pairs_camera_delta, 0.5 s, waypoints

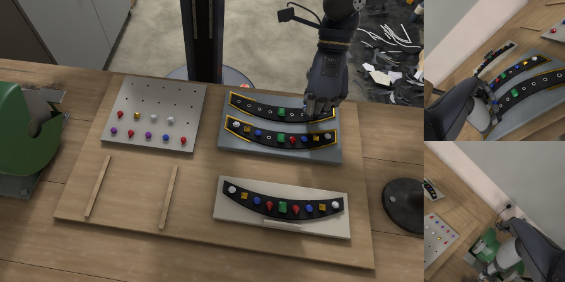R -325 -236 415, 0 50 87, 0 87 -50, 96, tips 15 -12 123, 21 106 124, 4 106 125, -13 107 122, -28 104 102. L 212 -70 651, 0 52 85, 17 -84 51, 2, tips 18 -34 106, 19 -58 108, 7 -44 67, -10 -41 60, -21 -40 54. Camera 585, 0 -50 -87

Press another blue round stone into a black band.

R: position x=+0 y=+0 z=+0 | L: position x=+0 y=+10 z=+17 rotation rx=-0.1 ry=-0.4 rz=+0.3 grip=-2 thumb thumb_x=+0 thumb_y=-3 thumb_z=-1 index index_x=+0 index_y=+3 index_z=-2 middle middle_x=+0 middle_y=+0 middle_z=+1 ring ring_x=+0 ring_y=+0 ring_z=+0 little little_x=+0 little_y=+0 little_z=+0
